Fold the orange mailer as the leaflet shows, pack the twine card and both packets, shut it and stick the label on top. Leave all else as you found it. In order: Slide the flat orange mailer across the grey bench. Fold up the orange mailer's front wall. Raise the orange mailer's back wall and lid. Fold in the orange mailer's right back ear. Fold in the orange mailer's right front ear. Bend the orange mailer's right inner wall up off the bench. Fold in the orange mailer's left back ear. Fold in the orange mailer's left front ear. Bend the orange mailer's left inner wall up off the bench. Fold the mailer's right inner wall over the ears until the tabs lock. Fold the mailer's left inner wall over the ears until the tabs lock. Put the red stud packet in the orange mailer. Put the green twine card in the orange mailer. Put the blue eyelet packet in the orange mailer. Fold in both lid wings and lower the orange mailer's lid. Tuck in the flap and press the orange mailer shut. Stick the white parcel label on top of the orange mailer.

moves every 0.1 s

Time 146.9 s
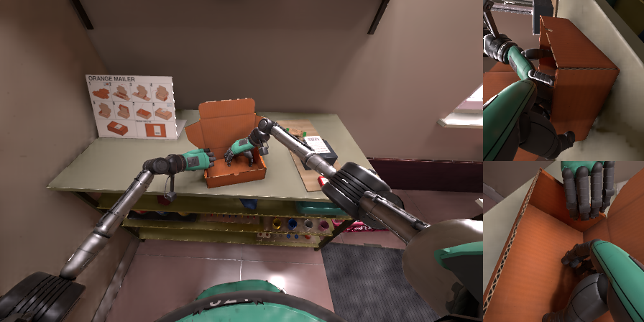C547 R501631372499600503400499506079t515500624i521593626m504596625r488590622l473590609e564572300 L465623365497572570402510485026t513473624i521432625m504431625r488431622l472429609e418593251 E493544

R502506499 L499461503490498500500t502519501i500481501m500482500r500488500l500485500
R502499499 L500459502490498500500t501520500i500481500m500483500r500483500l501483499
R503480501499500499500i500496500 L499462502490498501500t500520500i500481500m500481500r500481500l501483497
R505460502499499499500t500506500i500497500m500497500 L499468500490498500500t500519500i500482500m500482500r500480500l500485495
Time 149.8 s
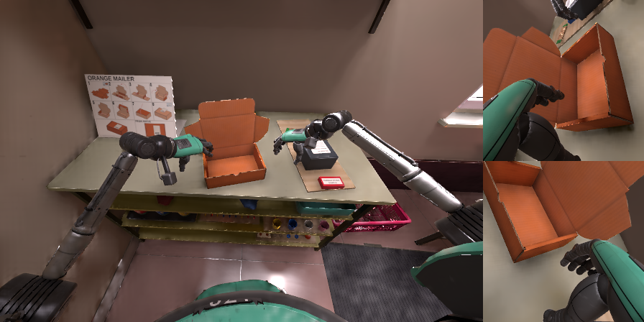C547 R548608360501600500428500569069t515505624i521588625m504589625r488589622l473590609e610569275 L465605348493594533421515440096t515512623i521399626m504393626r488393622l472395602e415592250 E493544

R541500488500519500500 L499500487494491495500
R541500488500519500500 L499500487494491496500
R541500488500519500500 L500500487494490496500
R541500488500519500500 L500500488494490496500
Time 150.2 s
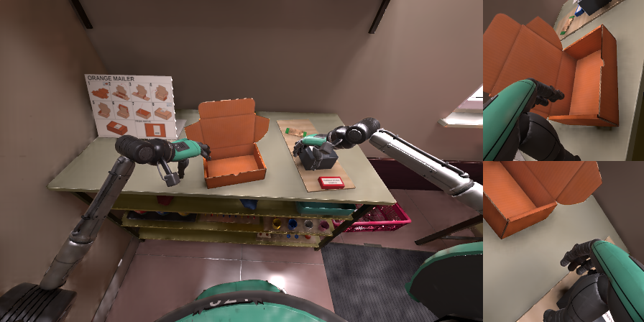C547 R565608355500600501449499586069t515505624i521588625m504589625r488589622l473590609e621562264 L465604343496597524431514429096t515512623i521399626m504393626r488393622l472395602e416593246 E493544

R541500488500519500500 L499500487494490496500
R540499488500519500500e520455480 L499500487495490496500
R540499488500519500500 L499500487495490496500
R540501488500519500500 L499500487494490496500
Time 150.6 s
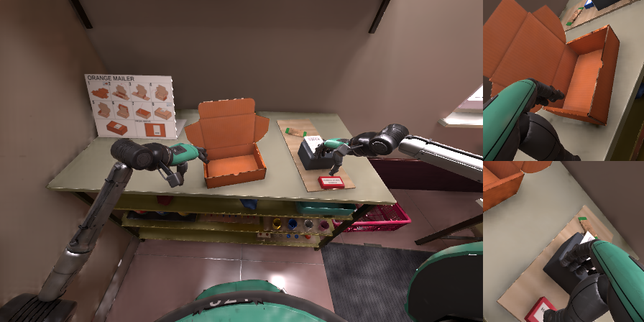C547 R582607351500600501474499597069t515505624i521588625m504589625r488589622l473590609e629544255 L465604337499599516442513419096t515512623i521399626m504393626r488393622l472395602e417595243 E493544

R538506488500518500500 L499500487494491496500
R531519490500517500500 L499501488494491496500
R523531493500515500500 L499500488494491496500
R512527496500510500500 L499500492496494497500
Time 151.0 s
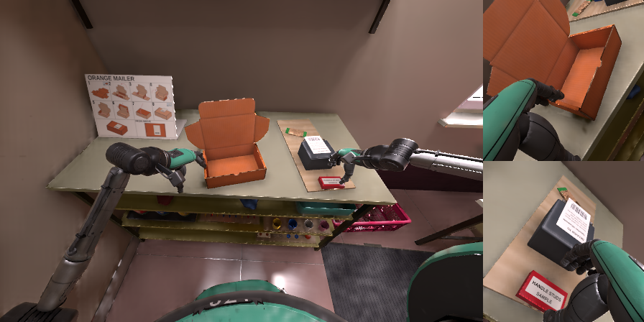C547 R593616347500600501496499600069t515505624i521588625m504589625r488589622l473590609e631531254 L465605332503600508454509412096t515512623i521399626m504393626r488393622l472395602e418597240 E493544

R505512498
hold
L500500500500500500500
hold
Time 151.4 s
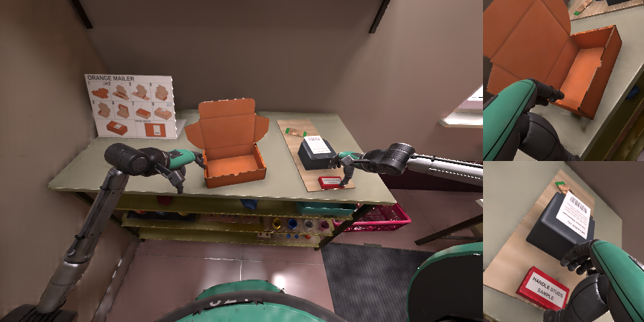C547 R594617347500600501498499600069t515505624i521588625m504589625r488589622l473590609e631532254 L465605331504600508455509411096t515512623i521399626m504393626r488393622l472395602e419597239 E493544

hold
L500499499
R500499499 L500498498
R500499498 L500498498
hold
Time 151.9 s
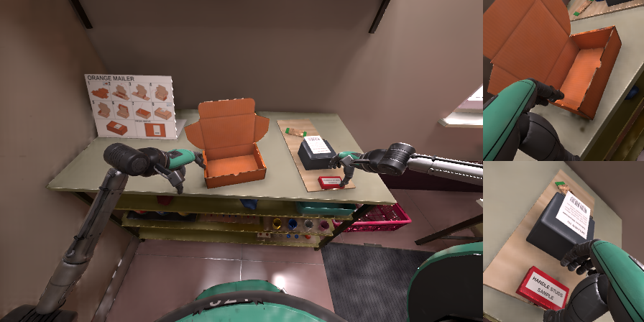C547 R594617346500600501498499600069t515505624i521588625m504589625r488589622l473590609e631532254 L465604331504600508455509411096t515512623i521399626m504393626r488393622l472395602e418597239 E493544

hold
hold
hold
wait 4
R500511500500501500500
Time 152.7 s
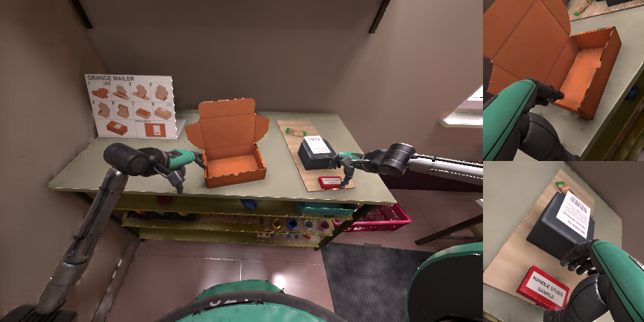C547 R594617346500600501498499600069t515505624i521588625m504589625r488589622l473590609e631532254 L465604331504600508455509411096t515512623i521398626m504393626r488393622l472395602e418597239 E493544

R501521499500502500500
R502525499
R501521500
R500516500
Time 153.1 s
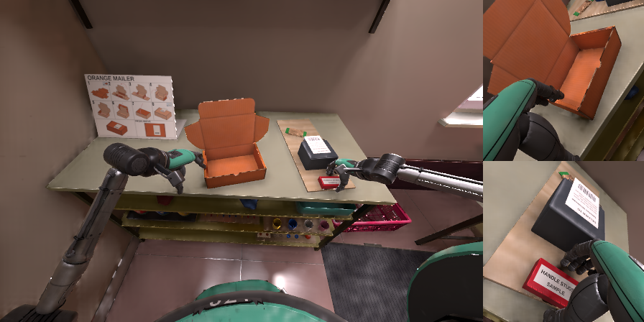C547 R594627346500600501499499600069t515505624i521588625m504589625r488589622l473590609e630540253 L465604331504600508455509411096t515512623i521398625m504393626r488393622l472395602e418597239 E493544

R500511499 L500500499
hold
R500502500
hold
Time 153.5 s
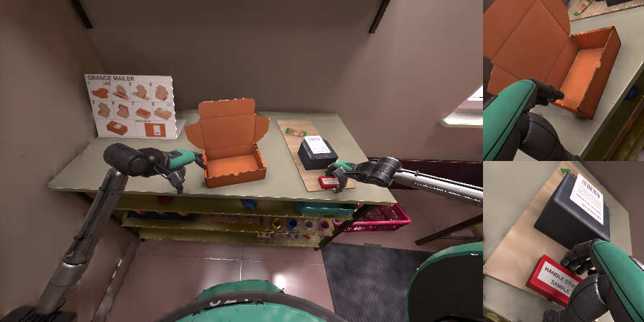C547 R594629346500600501499499600069t515505624i521588625m504589625r488589622l473590609e630543253 L465604331504600508455509411096t515512623i521398625m504393626r488393622l472395602e418597239 E493544

hold
R500499500
Rt500503500i500499500m500499500l500499500
Rt500508500i500493500m500493500r500494500l500494500
Rt500513500i500488500m500488500r500489500l499489500
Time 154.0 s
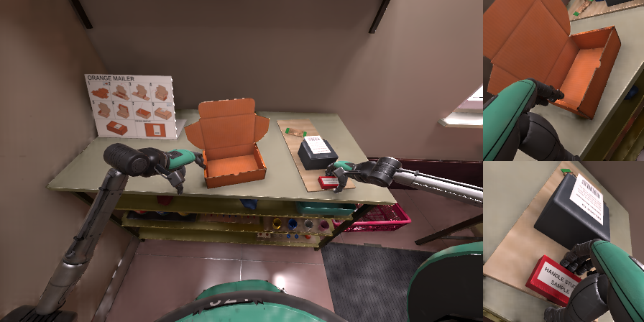C547 R594629346500600501499499600060t515510624i521584625m504585626r488586622l473585610e630543253 L465604331504600508455509411096t515512623i521398625m504393626r488393622l472395602e418597239 E493544

Rt500512500i500488500m500488500r500489500
Rt500503500i500499500m500500499l499497499
Rt500507499i500498499m500500499r500495500l500497500
Rt500511498i500496499m500499499r500496500
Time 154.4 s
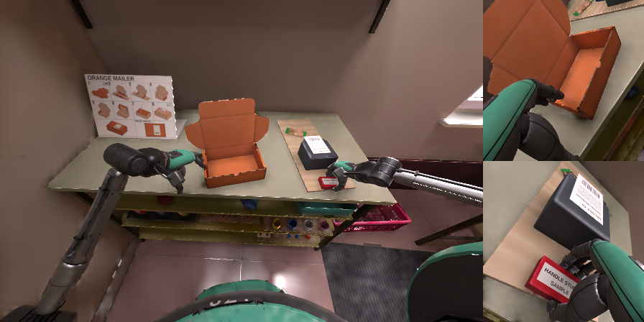C547 R594629346500600501499499600046t515518624i521578625m504580625r488577622l472578609e630543253 L465604331504600508455509411096t515512623i521398625m504393626r488393622l472395602e418597239 E493544

Rt500511499m500496500l500497500
Rt500510499i500494500l500498500
Rm500497500r500497499l500498500
Rt500510499i500493500l500498500
hold
hold
Rt500511498r500498500
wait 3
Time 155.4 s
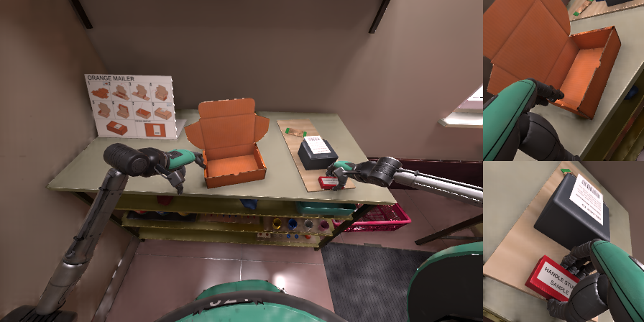C547 R594629346500600501499499600043t516519624i521577626m504577625r488577622l473574609e630543253 L465604331504600508455509411096t515512623i521398625m504393626r488393622l472395602e418597239 E493544

R500495500
R500489500
R500480500
R499472500500499500500t499510499
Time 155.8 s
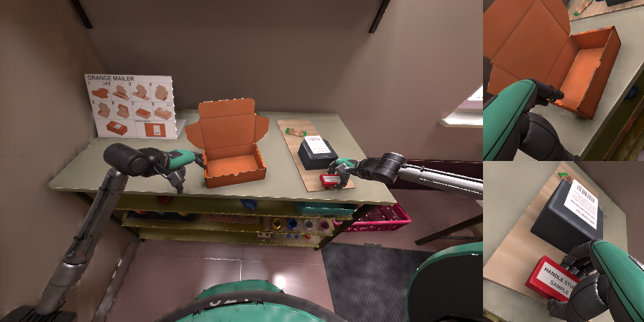C547 R594624346500600501499499600043t516519624i521577626m504577625r488577622l473574609e630539253 L465604331504600508455509411096t515512623i521398625m504393626r488393622l472395602e418597239 E493544

R494460501500495500500
R487454503500490500500
R474463505500486501500
R462480507500482501500t500509498i499495499
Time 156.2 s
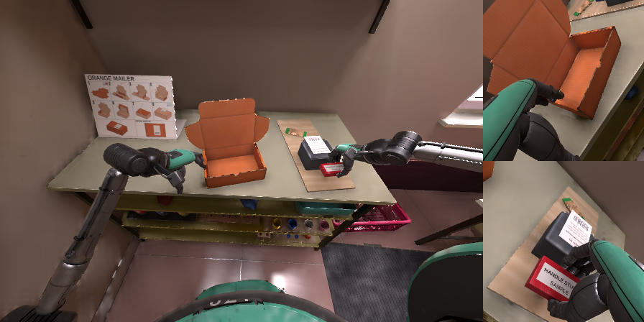C547 R587608347500600502484498599043t515519625i521577626m504577625r488577622l473574609e631527254 L465604331504600508455509411096t515512623i521398625m504393626r488393622l472395602e419597239 E493544

R455493508500481500500t500508499i499496499
R454498508500480500500m500499500
R453500508500480500500t500509498
R452501509500480501500t500511498i500494499m500498499
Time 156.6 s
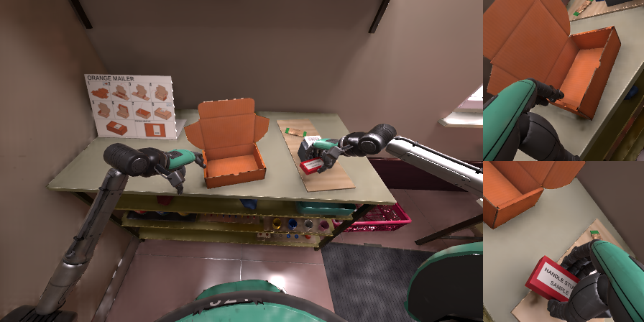C547 R568607350500600501458499591044t515519624i521577625m504577625r488577622l473574609e627553256 L465604331504600508455509411096t515512623i521397625m504393626r488393622l472395602e418597239 E493544

R451501509500480501500
R451500508500480500500t500512498i500493499m500496499l500499500
R452500508500481500500
R453500508500481500500 Li500497499
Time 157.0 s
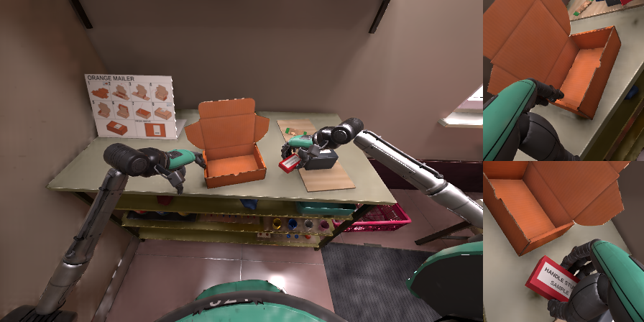C547 R548608354499600501434499575043t515519624i521577625m504577625r488577622l473574609e617567267 L465604331504600508455509411096t515512623i521397625m504393626r488393622l472395602e418597239 E493544

R453500508501481501500m500497500
R453500508501480501500
R452500508500480500500
R452500508500481500500
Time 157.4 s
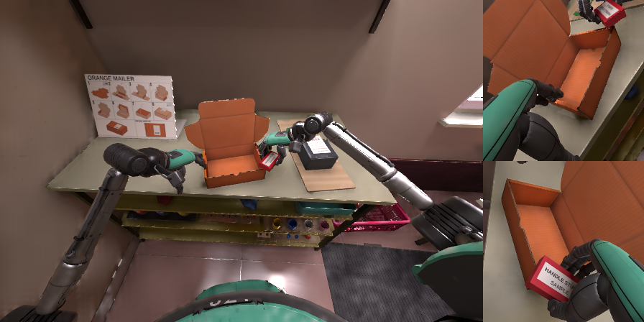C547 R529608357499600500416499554043t515519624i521577625m504577625r488577622l473573609e604574279 L465604331504600508455509411096t515512623i521395625m504393626r488393622l472395602e418597239 E493544

R452500509500481501500
R453500508500481501500
R453500508501481500500
R453500508501481500500
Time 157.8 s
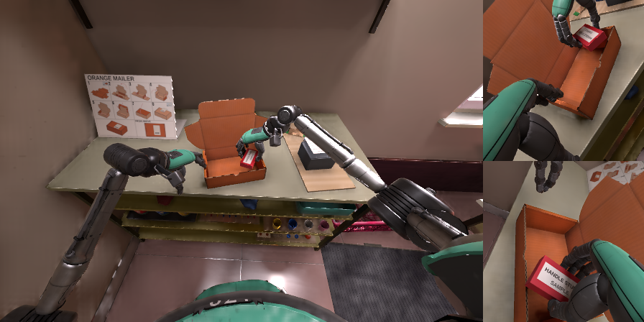C547 R509608360499600500404499529043t515519624i521577625m504577625r488577622l473573609e588575290 L465604331504600508455509411096t515512623i521395625m504393626r488393622l472395602e418597239 E493544

R452500509501481501500
R452500508500480501500
R453500508500481500500
R456500507500482500500
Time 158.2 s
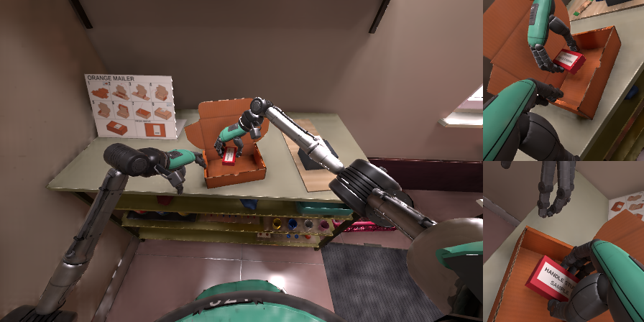C547 R490608363499600499400499502043t515519624i521577625m504577625r488577622l473573609e568571299 L465604331504600508455509411096t515512623i521395625m504393626r488393622l472395602e418597239 E493544

R471499505501488500500
hold
hold
R502500499500501501500
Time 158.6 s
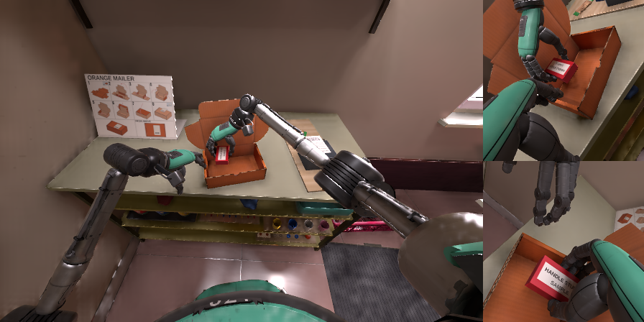C547 R485608364499600500400499494043t515519624i521577625m504577625r488577622l473573609e559567302 L465604331504600508455509411096t515512623i521395625m504393626r488393622l472395602e418597239 E493544

hold
hold
hold
hold
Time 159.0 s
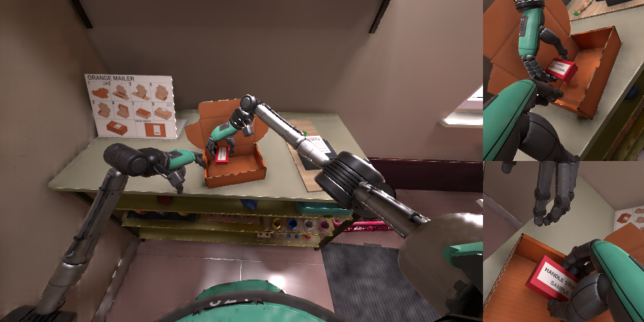C547 R485608364498600500400498495043t515519624i521577625m504577625r488577622l473573609e559568302 L465604331504600508455509411096t515512623i521395625m504393626r488393622l472395602e418597239 E493544

hold
hold
R500499500
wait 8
R500518503
R501537505
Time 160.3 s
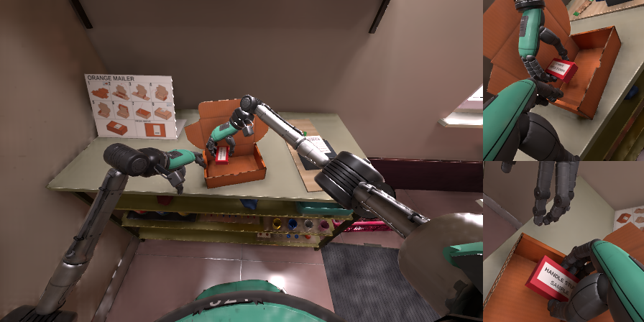C547 R485610365498600500400498495043t515519624i521577625m504577625r488577622l473573609e559568302 L465604331504600508455509411096t515512623i521395625m504393626r488393622l472395602e418597239 E493544

R501548504
R500545502
R500533500
R500519500
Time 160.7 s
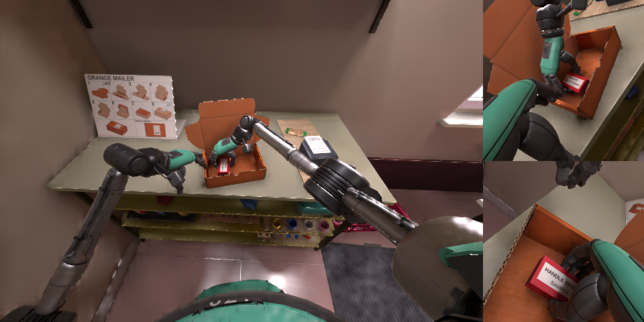C547 R485628365498600499400498495043t515519624i521577625m504577625r488577622l473573609e553571300 L465604331504600508455509411096t515512623i521395625m504393626r488393622l472395602e418597239 E493544

R501508500
R500504500
R500502500
hold
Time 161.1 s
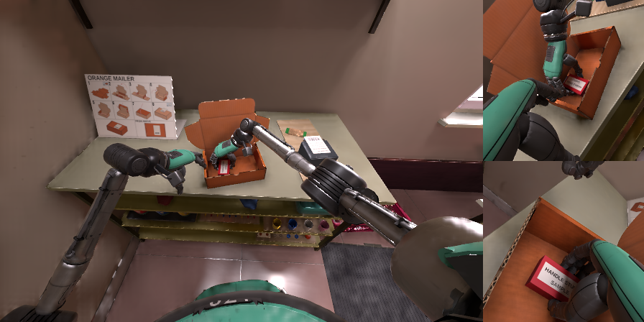C547 R485630366498600500400498495043t515519624i521577625m504577625r488577622l473573609e552571300 L465604331504600508455509411096t515512623i521395625m504393626r488393622l472395602e418597239 E493544

hold
hold
hold
hold
hold
hold
hold
hold
hold
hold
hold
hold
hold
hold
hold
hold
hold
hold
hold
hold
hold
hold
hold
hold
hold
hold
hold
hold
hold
Rt499512498i501493499m500496499
hold
hold
hold
hold
hold
hold
hold
hold
hold
hold
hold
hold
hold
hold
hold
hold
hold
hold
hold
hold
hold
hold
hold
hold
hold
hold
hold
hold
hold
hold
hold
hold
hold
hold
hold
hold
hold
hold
Rt500512498i499494499r501498500
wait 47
Rt500508499i500496500m500497499r499499500 Lt500494502i500504501m500504500r500504500l500503502
R500501500t500502500i500499500m500499500r500499500 Li500505501m500505500r500505500
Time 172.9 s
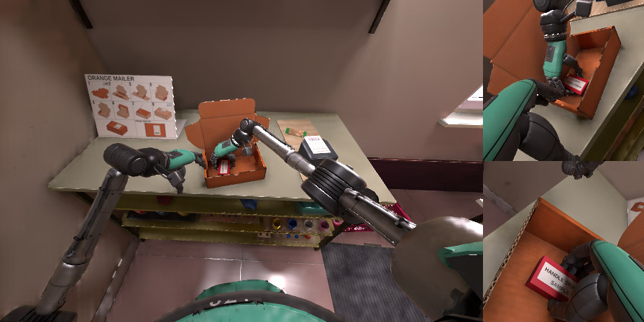C547 R485630366498600500400498495043t515519624i521577625m504577625r488577622l473573609e552571300 L465604331504600508455509411096t515511623i521396625m504394626r488394622l472396602e418597239 E493544

R500500500t500499500i500501500m500501500r500501500l500501500 Li500504500l500503502
R500498500t500499500i500501500m500502500r501502500l500502500 Li500500499m500504500r500503499l500503502
R501491500t500498500i500502500m500503500r500503500l500503500 Lt500497501i500495499m500499500l500502501
R501481500t500498500i500503500m500503500r500503500l500503500 L501500502500501500500t500500499m500501500
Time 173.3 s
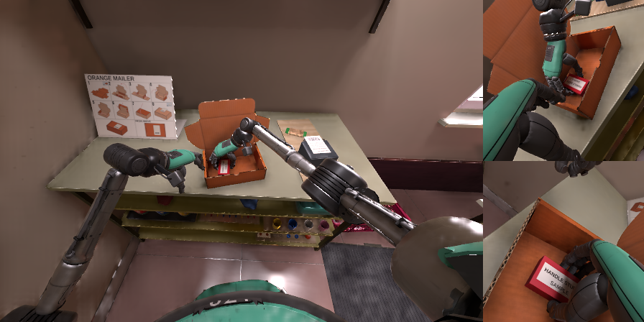C547 R485629366498600500400498495047t515517624i521578625m504579625r488578622l473575609e553571300 L465604331504600508455509411089t515506625i521404627m504399626r488399621l472400605e418597239 E493544

R501466500t500494500i500505500m500504500r500505500l500507500 L506500511499506501500t500501500i500493498r500501500
R503457500501500500500t500495500i500503500l500508500e517491505 L511501520499512502500t500497501i500498500m500502500
R513459504506499501500l500507500 L514501526499516502500t500501500i500500499
R525469507511497502500r499501499 L515501528498517501500t500497501i500498500m499500500
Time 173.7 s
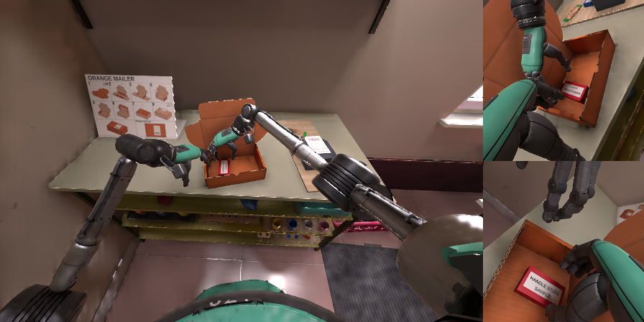C547 R487614367498600504400498494056t515512624i521582625m504582625r488583622l473584609e560569301 L468605337502600506442506418089t515504625i521400626m504400626r488400621l472400605e420595248 E493544

R534482508514496504500 L515501528498517501500t500494501i500500501m500501500
R537490509515495504500 L515501527499517501500t500502499m500499500
R539496509516495504500 L515501526499517501500t501500500i500504501m500501500
R538496510516495504500 L515501526499516501500t500498501i500505501m500502500
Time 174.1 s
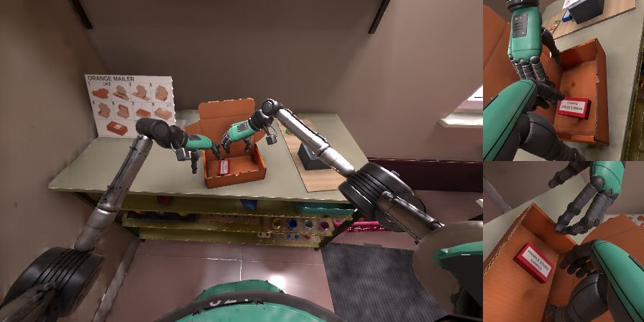C547 R501609371492597524401495487056t515511624i521582625m504583625r487583621l473585609e575572297 L474606349501600502425502434088t515503625i521402627m504400626r488400621l472400605e424589262 E493544

R539496510516495504500 L514501527499516502500
R539496510517495504500 L515501527499517502500t500496501
R539496510517495504500 L516501527499517501500
R536497509516495504500 L515501524499515501500e515473530
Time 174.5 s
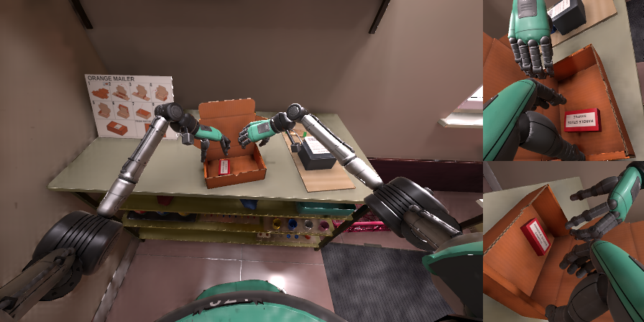C547 R516607376483587546403493479056t515511624i521582625m504583625r487583621l473585609e588575290 L480607360499600500411499454079t515499626i521409628m504402626r488400621l472400605e431580276 E493544

R523498506510497502500 L509500515499509501500e508480519
L502499506500503500500
L499500500
hold
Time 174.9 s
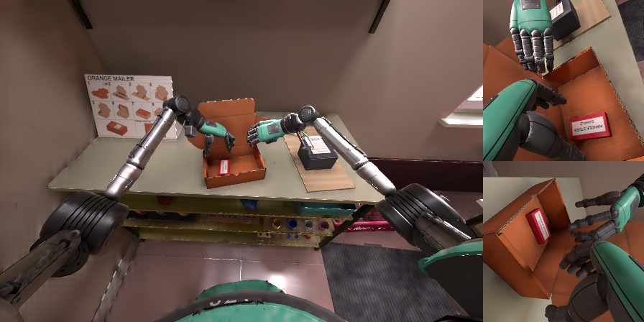C547 R522606378480583553403493475056t515511624i521582625m504583625r487583621l473585609e591576287 L482607364498600499408498461079t515499626i521409628m504402626r488400621l472400605e433575281 E493544

hold
R501500500
hold
R501500500
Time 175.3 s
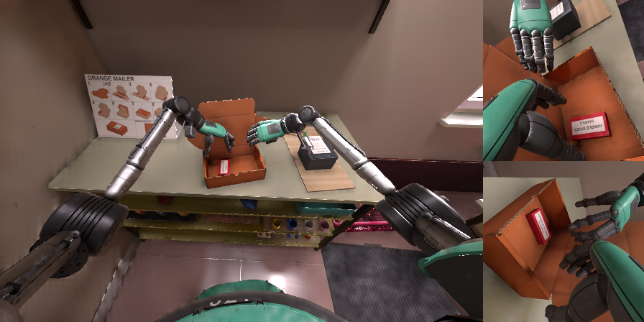C547 R522606378481583553403493476056t515511624i521582625m504583625r487583621l473585609e591576288 L482607364498600499408498461079t515499626i521409628m504402626r488400621l472400605e433575280 E493544

hold
hold
R500511497503499502500t500505500i500495500m500495500r500495500l500495500 L508508501t500496501i500498499m500501500
R499523495507498504500 L515518502t500495501
R500531495509498504500t500505500i500495500r500495500l500495500 L514531501i500498499m500501500
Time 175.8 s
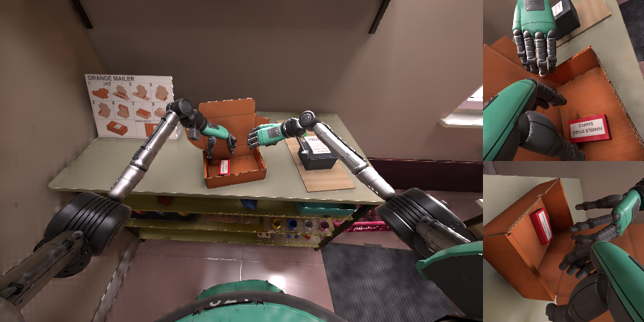C547 R522610377478580556404492474050t515514624i521579625m504579625r487580621l473581609e592578285 L484610364498600499408498461075t515496627i521410628m504403626r488400621l472400605e435576281 E493544

R500531497509498504500t500504500i500495500m500495500r500495500l500495500 L507538500i500497499
R500530498508498504500t500504500i500495500m500495500r500495500l500495500 L501543500
R499526498508499504500t500504500i500495500r500495500l500495500 L499541500
R500520499t500504500i500495500m500496500r500495500l500495500e498507493 L500534500
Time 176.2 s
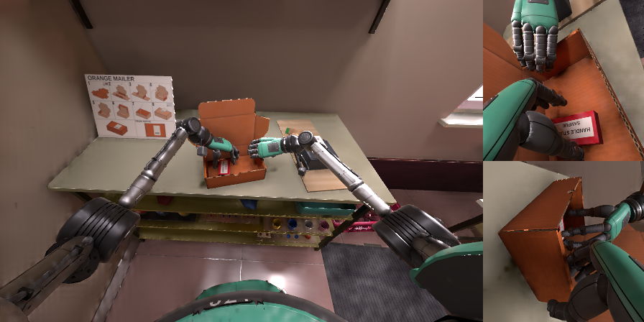C547 R522622377472571564405489471040t515519624i521573625m504574625r487574621l473575609e590584279 L486626364498600499408498461072t515494627i520412629m504403626r488400621l472400605e438579279 E493544

R500515499502499501500t500504500i500495500m500496500r500496500l500495500 L500526500
R500508500t500504500i500495500m500496500r500496500l500495500 L500519500
Rt500504500i500495500m500496500r500496500l500495500 L499515499
Rt499505500i500495500m500496500r500496500l500495500 L498515498t500499500i500495498
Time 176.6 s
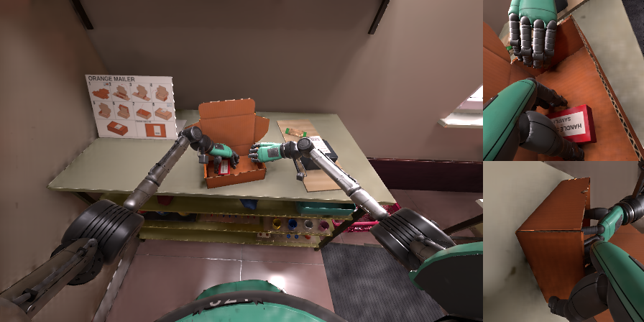C547 R522626377471570565405489469030t516523624i521567625m504569625r487569621l473569609e589585280 L486633365499600501408499461071t515495627i521413629m504404625r488400621l472400605e440580279 E493544

Rt499505500i500495500m500496500r500496500l500495500 Li500495498
Rt500505500i500495500m500496500r500496500l500495500
Rt500505500i500495500m500496500r500496500l500495500
R500501502t500505500i500495500m500496500r500496500l500495500 Li500495498
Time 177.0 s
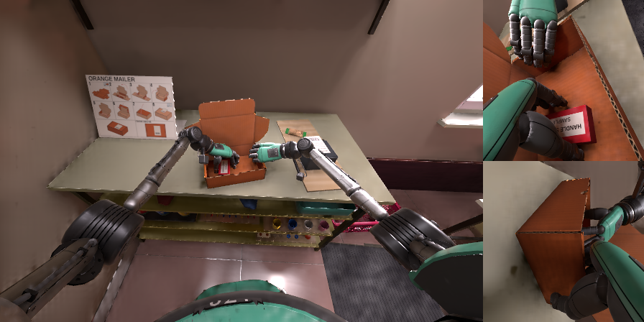C547 R522626377471570565405489469018t515529624i521561625m504564625r487564621l473563609e589585280 L486632365499600501408499461072t515495627i520413629m504404625r488400621l472400605e440580279 E493544

Rt500505500i500495500m500496500r500496500l500496500
Rt500505500i500497500m500496500r500496500
Rt500505500i500499500m500495500r500496500
Rt500501499i500498499m500501500r500494500l500497500
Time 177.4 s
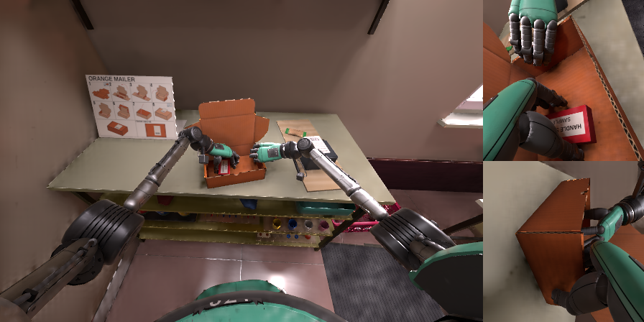C547 R522626377471570565405489469009t515534625i521558626m504559625r487559621l473559609e589585280 L486632365499600501408499461072t515495627i520413629m504404625r488400621l472400605e440580280 E493544

Rt500505498i500495499m500501500r500494500l500496500
R500502503t501510496i500492497m500500499r500499500
R500502504t501512496m500498499r501498499
R500502504t501512496m500497499r501497499
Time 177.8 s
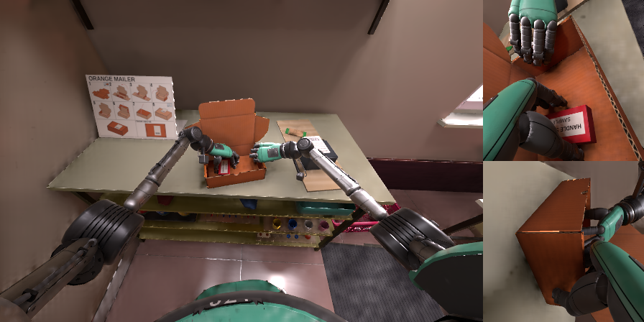C547 R521626378471570565405489469006t515536624i521556625m504559624r487557622l472556609e589585280 L486632365499600501408499461072t515495627i520413629m504404625r488400621l472400605e440580280 E493544

Ri499493498r501497499
Rr500498499
hold
R500503504
R501507504
R502511504500501500500
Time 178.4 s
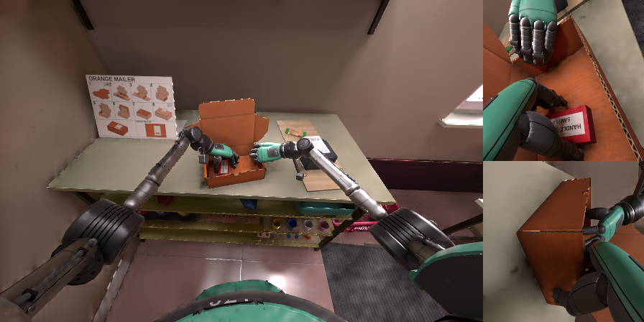C546 R521626378470569566406489469006t515536624i521556626m504558624r487557621l472557610e589585280 L486632366499600501408499461072t514495627i520413629m504404625r488400621l472400605e440580280 E493544

R502515504
R502519504
R501522504
R501523504
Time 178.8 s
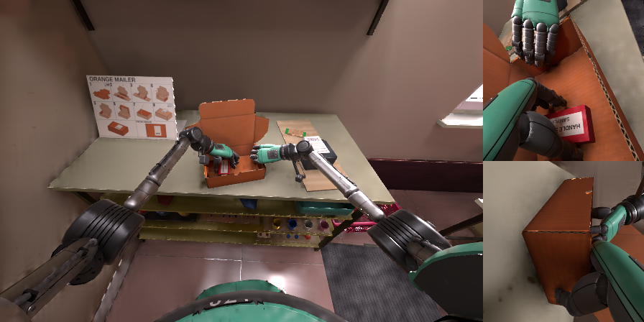C546 R522627379470568567405489470005t512537623i521556626m504558624r487558622l469558610e588586280 L486633366498600501408499461072t514494627i519412628m504403625r488400621l472400605e440580281 E493544

R501522504
hold
hold
hold
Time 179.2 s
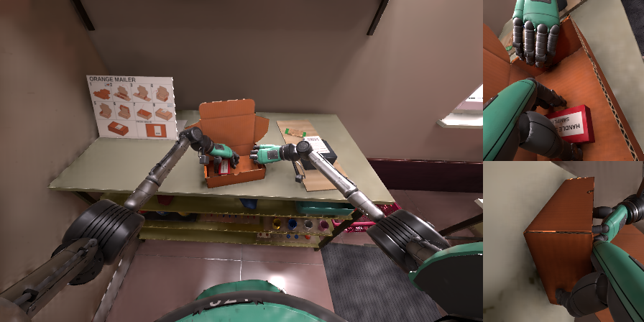C546 R522628379471568567405489470005t511537623i521556626m504558624r487558622l470559610e588586280 L486633366498600501408499461072t513494627i519412628m504403625r488400621l472400605e440580281 E493544

R501523504
R501525504t505508499i500494498r501498499
R501525504l503497499
R502526504t505507499m501500500r500499500
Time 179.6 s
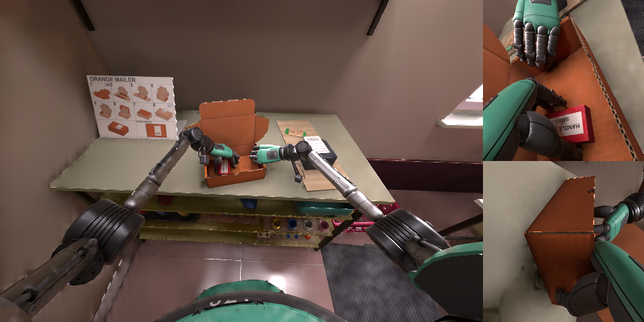C546 R521629379471569566405489470006t510536623i521555625m504558624r488557621l470558610e587586281 L486633366498600501408499461072t513494627i519412628m504403625r488400621l472400605e440580281 E493544

Ri500495498
R502524504
hold
Rm499500500
R502522504t504506499i500497499l502498500
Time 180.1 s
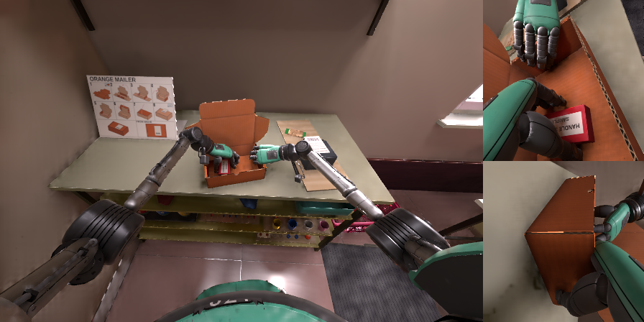C546 R521629379472570565405489471006t510536623i521555625m504558624r487558622l470558610e587586281 L486633366498600501408499461072t513494627i519412628m504403625r488400621l472400605e440580281 E493544

R502515504t501502500i500499500m500501500l501499500
R502507504t500499500i500501500r500501500l500501500
R502501504t500499500i500501500m501501500r500502500
R501496504t500498500i500502500m500502500r500502500l500502500
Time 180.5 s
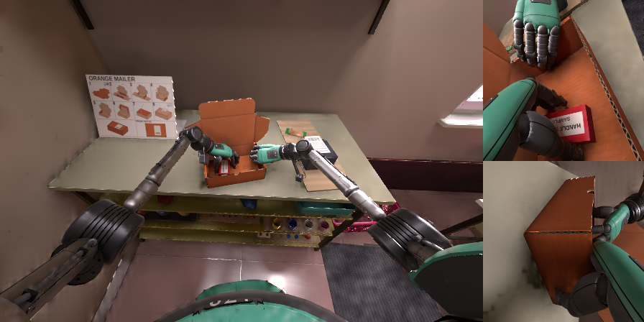C547 R522628377472571565405489470009t510534624i521558626m505559624r487559622l470560610e588586280 L486632365499600501408499461072t515495627i520413629m505403625r488400621l472400605e440580280 E493544

R501493504t500497500i500502500m500503500r500503500l499502500
R501489504t501494500i500506499m500506500r500507500l500505500 L498514499
R500479503497500499500t503489501i500514499m500512501r500509500l501513499 L498511499
R500468503493501497500t504484501i499520499m500515501r500515500l503514500 L499507499
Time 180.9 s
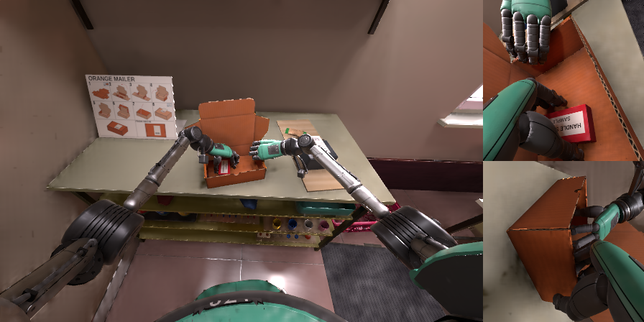C547 R522621378472572564405490471027t512526624i521568625m505568625r487567622l470569610e590584280 L486632365499600500408499461072t515495627i520413629m504403625r488400621l472400605e440580279 E493544

R500460504491502496500t503482501i500519500m500518501r500518500l501518500 L499502499
R500459503491502496500t502481500i500517500m500517500r501515500l501519499 L500496500i500495498
R500462502491502496500t501481500i500516501m500519500r500519500l500518497 L500480500m500501500
R500467501491502496500t501485499i500513500m499515499r500516500l501514496 L500462499
